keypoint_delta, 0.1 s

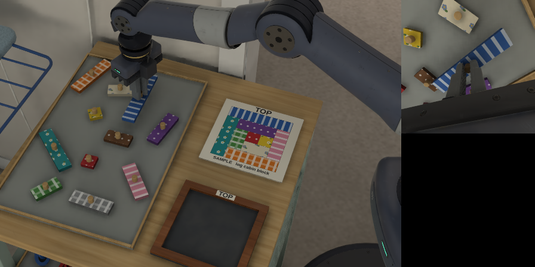R -127 996 960, 0 100 1, 65 0 76, 11. Base. Camera 1060, 1 77 64, 100 -1 0

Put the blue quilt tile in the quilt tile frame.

R514492478509501506492501493
